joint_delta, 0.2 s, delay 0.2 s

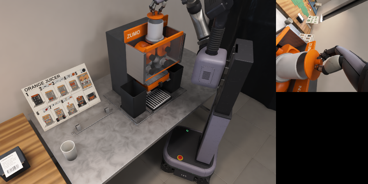R joints 145 23 105 80 100 96 -156, 385 23 1357, 32 -15 -94, 77 61 17, 14, tips 12 25 104, 20 51 105, 4 52 105, -9 37 46. Torso joints 725. Base. Camera 66 1075 1775, 28 -68 -68, -93 -37 0

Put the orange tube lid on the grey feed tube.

R496505499517503499511486t502520492i498490496m500491496r500500500 B500500500
